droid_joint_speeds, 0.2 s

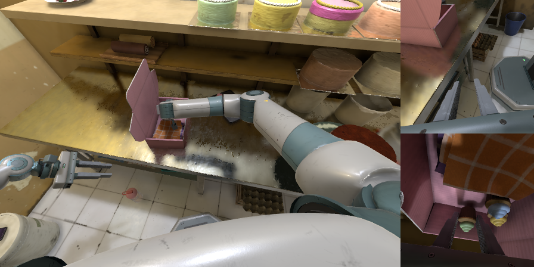R joints 67 10 -93 82 18 -75 91, 773 18 47, 75 -5 -66, 7 100 0, 41. L joints 32 78 -63 109 -61 45 -79, 445 335 38, 10 -70 -70, -99 -14 0, 33. Torso joints 767. Base. Head -12 54. Camera 127 -12 662, 57 -12 -81, -20 -98 0

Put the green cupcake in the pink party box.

[-0.04, -0.02, -0.02, -0.06, -0.04, 0.05, 0.02, 0.68, 0.00, 0.00, 0.00, 0.00, 0.00, 0.00, 0.00, 0.74, 0.000, 0.000, 0.000, 0.00, 0.00, 0.00]
